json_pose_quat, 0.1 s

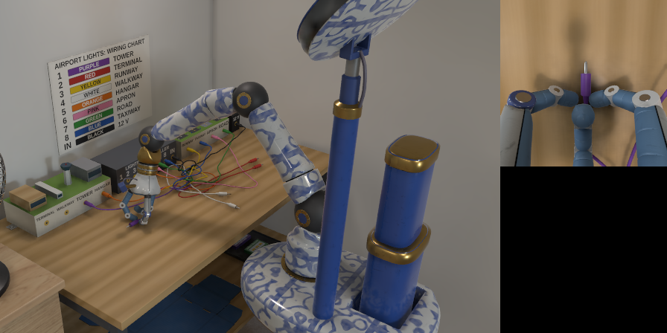R 551 148 0, -6 31 -95, 84 -49 -21, 19, tips 0 -16 134, 14 8 133, 18 -11 95. Base. Camera -516 1185 960, 49 -74 -46, -82 -57 4
{"arm": {"position": [0.551, 0.148, 0.000], "rotation": [0.152, -0.863, -0.480, -0.052], "gripper": 0.019, "thumb": [0.000, -0.016, 0.134], "index": [0.014, 0.008, 0.133], "middle": [0.018, -0.011, 0.095]}, "base": [0.000, 0.000, 0.000]}

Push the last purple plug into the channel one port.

{"arm": {"gripper": 0.015, "thumb": [0.000, -0.010, 0.132], "index": [0.012, 0.007, 0.134]}, "base": [0.000, 0.000, -0.001]}
